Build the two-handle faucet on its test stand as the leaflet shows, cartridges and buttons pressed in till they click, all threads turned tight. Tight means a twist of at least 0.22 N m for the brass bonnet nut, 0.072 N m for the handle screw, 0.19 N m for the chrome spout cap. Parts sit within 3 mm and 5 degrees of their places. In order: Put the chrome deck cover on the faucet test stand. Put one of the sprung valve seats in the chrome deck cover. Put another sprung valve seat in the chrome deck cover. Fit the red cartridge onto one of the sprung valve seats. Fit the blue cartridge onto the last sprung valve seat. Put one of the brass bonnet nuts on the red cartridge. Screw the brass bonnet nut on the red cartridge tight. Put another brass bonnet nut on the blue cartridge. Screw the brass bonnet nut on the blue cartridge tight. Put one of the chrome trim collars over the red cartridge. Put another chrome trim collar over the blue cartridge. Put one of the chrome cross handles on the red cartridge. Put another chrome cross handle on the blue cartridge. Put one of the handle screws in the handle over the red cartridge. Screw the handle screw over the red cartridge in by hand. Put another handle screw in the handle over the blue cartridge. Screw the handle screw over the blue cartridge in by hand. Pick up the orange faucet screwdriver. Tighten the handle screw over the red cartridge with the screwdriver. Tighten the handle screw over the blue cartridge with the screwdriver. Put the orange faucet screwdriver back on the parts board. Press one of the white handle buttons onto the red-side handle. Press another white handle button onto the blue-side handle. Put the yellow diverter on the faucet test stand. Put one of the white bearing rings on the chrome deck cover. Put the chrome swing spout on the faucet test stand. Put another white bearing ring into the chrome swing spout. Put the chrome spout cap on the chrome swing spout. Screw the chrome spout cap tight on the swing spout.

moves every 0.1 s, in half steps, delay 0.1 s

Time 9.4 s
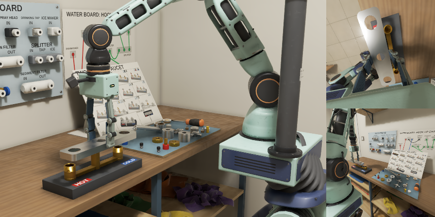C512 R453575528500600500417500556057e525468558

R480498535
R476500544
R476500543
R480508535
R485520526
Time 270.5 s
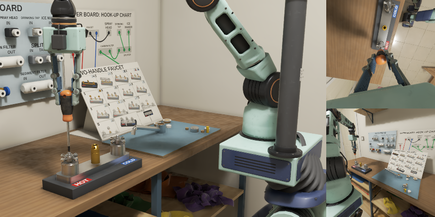C512 R432545519499600500600501498031e520476529

R498498500500398500500
R498498500500396500500
R498500498500396500500
R496500497500396498500
R498500498500396498500e494502509
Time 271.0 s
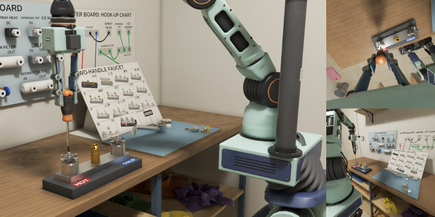C512 R432545519499600500558501581031e519475534

R500502498500396500500
R500500498500396500500
R502498498500396500500
R502500498500396500500
R502500498500396500500
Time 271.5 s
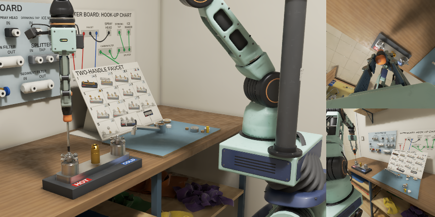C512 R432545519499600500464500593031e518475538

R502500498500398500500
R498500498500396498500
R502498500500396500500
R502500500500396500500
R504498501500396500500
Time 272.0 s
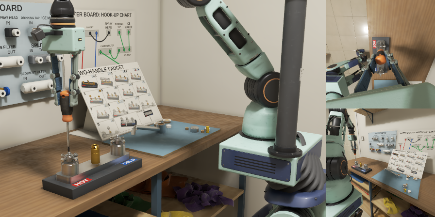C512 R432545518499600500403499522031e517475542

R502500500500396500500e498502510
R502500500500398500500
R502500500500402500500
R502504502500440500500
R500510500500480500500
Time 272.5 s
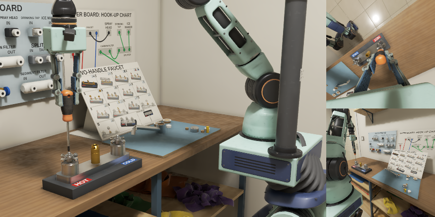C512 R433545518499600500423499436031e516475546

hold
R500502500500500500500
R500500500
hold
hold
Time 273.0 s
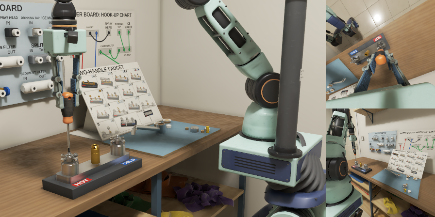C512 R433546519499600500426500433031e516475547

R500502500
R498506498500506500500
R498510498500536500500
R498512498500570500500
R498512502498588500500
R498512502498590500500
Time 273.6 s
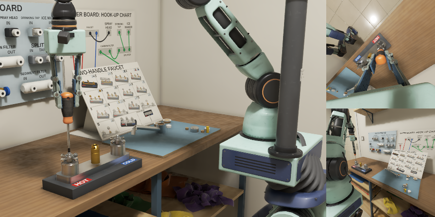C512 R433546518499600500407499462031e516475545

R498510498500590500500
R498510498500590500500
R498510498500590500500
R498510502498590500500
R498510502498588500500
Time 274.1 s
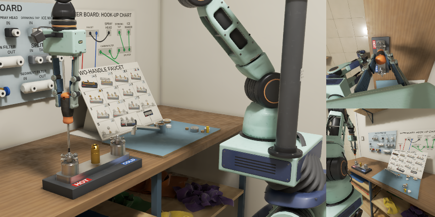C512 R432546518499600500410499544031e517475542

R498510500500590500500
R496510499500590498500
R498510500500590500500
R497510504498590500500
R498510500500590500500
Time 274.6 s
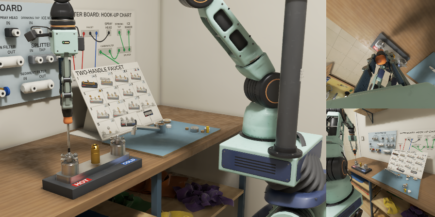C512 R432546519499600500473500596031e517476539

R500510500500590500500
R500512500500590500500
R499512504498590500500
R500510500500590500500
R500510500500592500500
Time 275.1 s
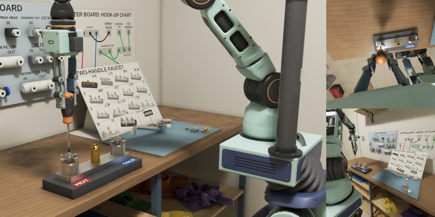C512 R432546519500600499553501585031e518476536

R500512500500592500500
R500510500500590500500
R500510500500588500500
R500510500500590500500
R500510500500590500500
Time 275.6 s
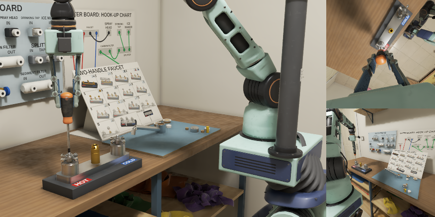C512 R432546520500600500599500517031e519476532

R500510500500590500500
R500510500500590500500
R500510498500590500500
R501510496502584500500
R501510496502554500500
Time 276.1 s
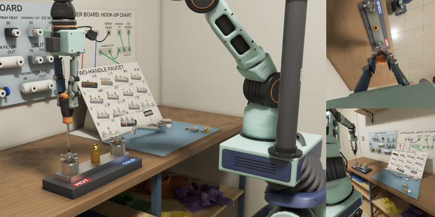C512 R433546519500600500578500438031e520477529

R500510500500518500500
hold
hold
R498496500
R498490500500494500500
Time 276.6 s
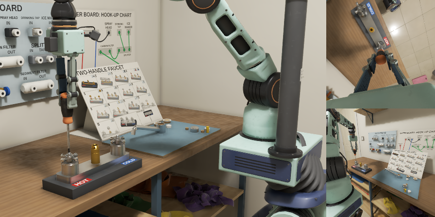C512 R433546519500600500568500427031e520477527

R498490500500458500500
R500496500500418500500
R500500500500400500500
R500500500500396500500
R498500502500396500500
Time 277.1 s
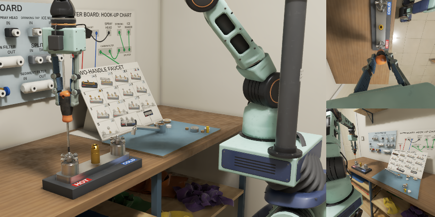C512 R432545519500600500598500478031e520476530

R498500500500396500500
R498498502498398500500
R500498500500398500500
R500500500500396500500
R499500496500396498500
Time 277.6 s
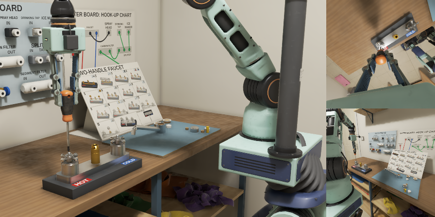C512 R432545519499600500572501569031e519475535

R498500498500398498500
R500502498500396500500
R501500496500396500500
R500498498500396500500e499500508
R500500500500398500500
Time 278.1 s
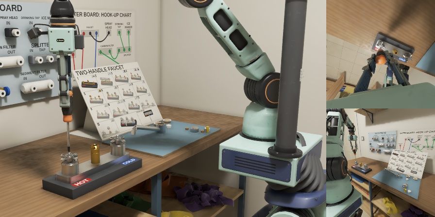C512 R432545519499600500483500599031e517475539

R502500498500396500500
R502500500500396500500
R502500498500396500500
R502498498500398500500
R502498500500396500500
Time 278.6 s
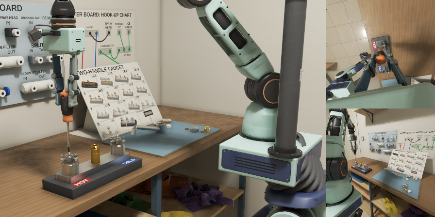C512 R432545518499600500408499540031e517475543

R502500502500396500500
R500500500500394498500
R502500500500396500500
R502502500500406500500
R502504500500440500500
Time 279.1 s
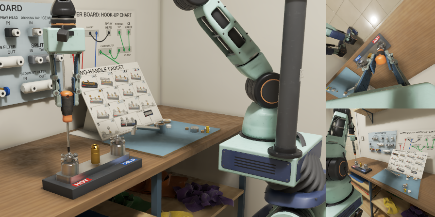C512 R433545519500600500415500447031e516476547

R500508500500478500500
hold
hold
hold
R500502498
R500506498
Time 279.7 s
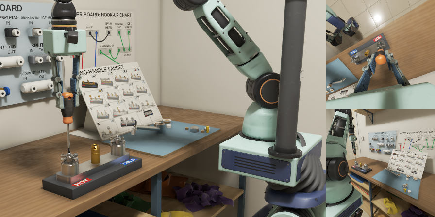C512 R433546519500600500426500433031e515476549

R498510498500520500500
R498510498500556500500
R498510500498580500500
R498510502498590500500
R498510498500590500500
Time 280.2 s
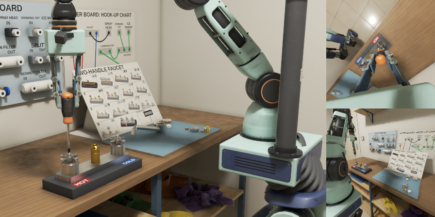C512 R433546519499600500405499470031e516475547

R498510498500590500500
R498510498500592500500
R498510502498590500500
R498512502498590500500
R498510500500590500500
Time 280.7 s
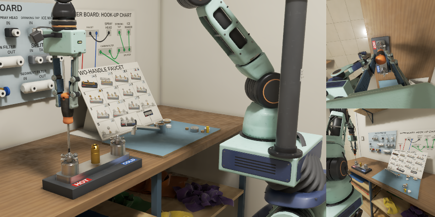C512 R432546519499600500414499551031e517475544

R496510499500592498500
R496510499500592498500
R498510500500578500500
R498510500500552500500
R498510502498538500500
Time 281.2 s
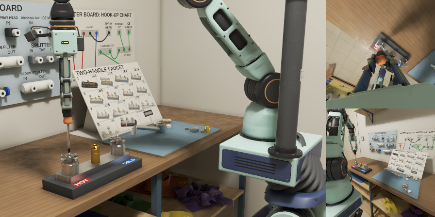C512 R432546519499600501473499596031e517476540

R500510502498532500500
R498500500500498500500
hold
hold
hold
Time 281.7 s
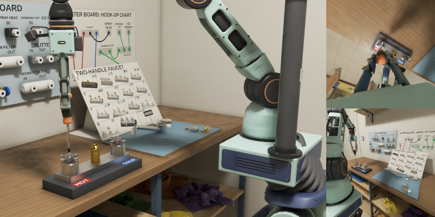C512 R431546519500600500481500598031e516476540

hold
R500484500
R502468502500496500500
R508462512500482500500
R517466521500464500500
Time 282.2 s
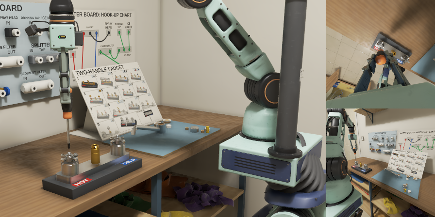C512 R432542519500600500478500598031e517476540

R525478531500448500500
R530492538500436500500
R533500544500430500500
R531500544500428498500
R531500542500428498500
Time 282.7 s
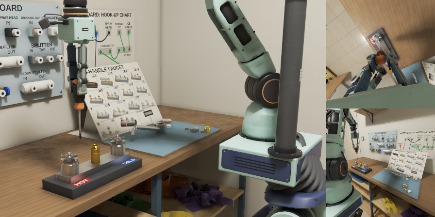C512 R439538529499600500430499572031e524469547

R529500542500430498500
R533500542500428500500
R533500542500428500500
R533500542500430500500
R531500542500428498500
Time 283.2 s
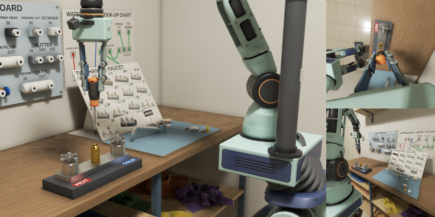C512 R448539540499600500401499512031e534463554

R529500542500428498500
R533502544500430500500
R533500544500428500500
R531500542500428500500
R528502539500430498500
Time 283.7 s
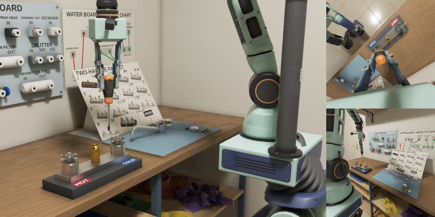C512 R457539552499600500415499447031e543459559

R530504540500434498500
R525514531500448500500
R515524519500468500500
R509520508502484500500
hold
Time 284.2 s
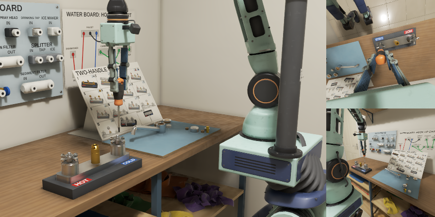C512 R463543560500600500448500415031e549458560

hold
hold
R498498500
R496500501
R493500503
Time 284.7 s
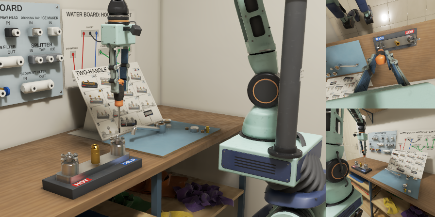C512 R463543560500600500449500414031e549457560

R493500503
R495500505498500500500
R495502503
R495502503
R498502500
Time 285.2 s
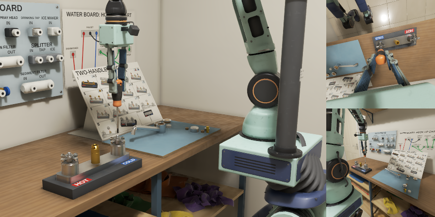C512 R461543561500600499448499414031e548458561

R500502500
R500506500
R500508500
R500508500
R500508500
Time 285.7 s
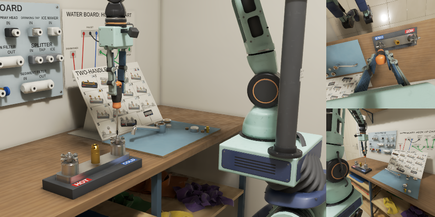C512 R461545561500600499449499414031e547458561

R500510500
R500510500
R500500500
hold
hold
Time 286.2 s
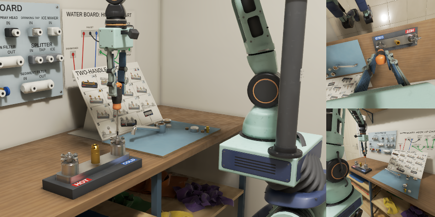C512 R461546561500600500449500414031e547458561

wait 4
R498504500
R498506500500512500500
R498508498500544500500
R498508498500574500500
R498508498500586500500
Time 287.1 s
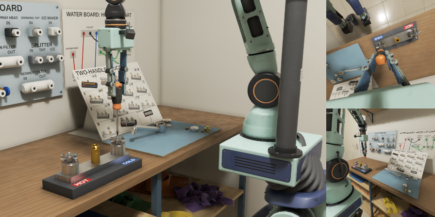C512 R461546561500600500431500428031e546458561

R498508498500588500500
R498508500500588500500
R496508499500590500500
R496508499500590500500
R496508499500590500500
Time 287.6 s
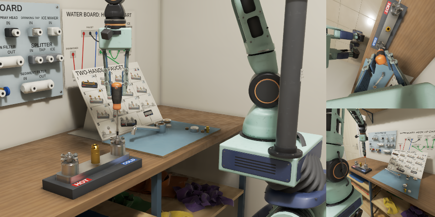C512 R460546561500600500400500502031e546458560

R496508499500588500500
R496508499500588500500
R498508502500588500500
R498508502500590500500
R498508502500588500500
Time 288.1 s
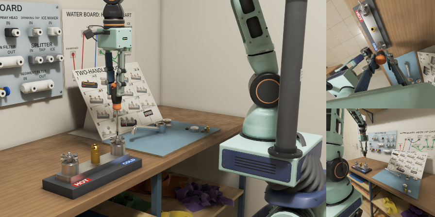C512 R460546561501600500434500575031e545459559

R498506502500588500500
R500508502500588502500
R502508502500590502500
R498508502500590500500
R500508502500588500500
